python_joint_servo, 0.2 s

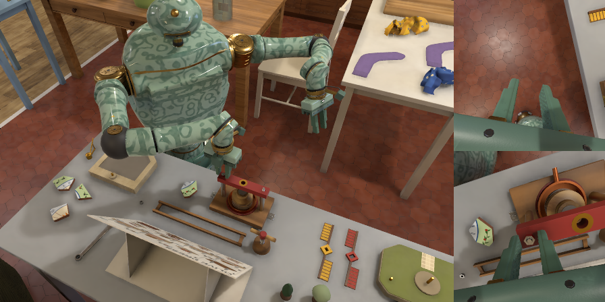R joints 108 14 -92 98 128 -107 -8, 472 -7 153, 0 0 -100, 81 59 0, 24. L joints 85 78 -59 126 114 -113 94, 473 373 202, 34 8 -94, 21 -98 0, 30. Torso joints 227. Base. Camera 1106 -293 1008, -61 29 -73, 44 90 -1
right.servo_j([1.881, 0.246, -1.612, 1.706, 2.240, -1.871, -0.145])
right.gripper.move(0.024)
left.servo_j([1.485, 1.364, -1.031, 2.191, 1.993, -1.964, 1.638])
left.gripper.move(0.030)
torso.move(0.227)
base.move(0.000, 0.000, 0.000)

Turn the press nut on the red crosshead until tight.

right.servo_j([1.809, 0.243, -1.530, 1.703, 2.231, -1.973, -0.561])
